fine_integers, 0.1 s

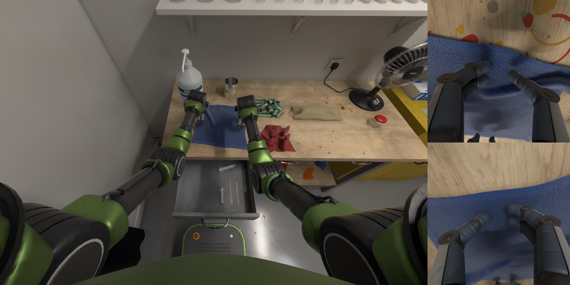R 712 -157 934, 0 0 -100, -99 14 0, 27, tips 0 -23 146, 12 22 146, -12 22 146. L 745 73 936, 0 0 -100, 100 -5 0, 28, tips 0 23 146, 12 -22 147, -12 -22 147. Base. Head 0 58. Camera 106 0 1694, 53 0 -85, 0 -100 0
71156,-15705,93352,20554,-23721,-49,2737,0,-2276,14562,1151,2176,14625,-1151,2165,14607,74526,7313,93588,-22751,-21619,28,2826,0,2332,14570,1151,-2198,14666,-1151,-2210,14677,0,0,0,8,10126

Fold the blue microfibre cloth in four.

71071,-15716,92782,20588,-23716,-30,2787,0,-2352,14488,1151,2225,14630,-1151,2197,14614,74509,7311,93022,-22818,-21605,45,2837,0,2366,14568,1151,-2268,14616,-1151,-2200,14682,-4,0,0,4,10126
